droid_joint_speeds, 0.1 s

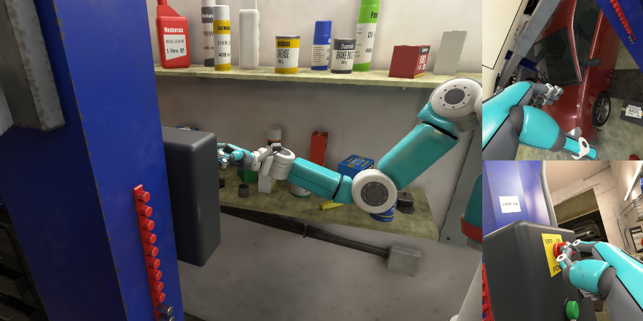R joints 29 14 57 78 77 -44 -19, 396 -419 1420, 95 29 -9, 29 -82 49, 0, tips 22 51 62, 18 69 81, 4 26 42, -6 24 38, -15 25 36. L joints 145 12 -86 91 108 -97 81, 252 -34 1629, 0 0 -100, -100 0 0, 63, tips 10 8 81, 14 -69 82, 3 -70 83, -8 -70 80, -19 -69 68. Torso joints 775. Camera 662 32 1646, -54 -74 -39, -81 59 -1

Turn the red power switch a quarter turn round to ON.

[0.06, 0.03, -0.08, 0.13, -0.53, 0.06, 0.86, 1.00, 0.000, 0.000, 0.000, 0.000, 0.000, 0.000, 0.000, 0.000, 0.000, 0.000, 0.000, 0.000, 0.000, 0.000, 0.000, -0.01, -0.02, -0.01, -0.03, -0.01, 0.01, -0.02, 0.00, 0.000, 0.000, 0.000, 0.000, 0.000, 0.000, 0.000, 0.000, 0.000, 0.000, 0.000, 0.000, 0.000, 0.000, 0.000, 0.000]
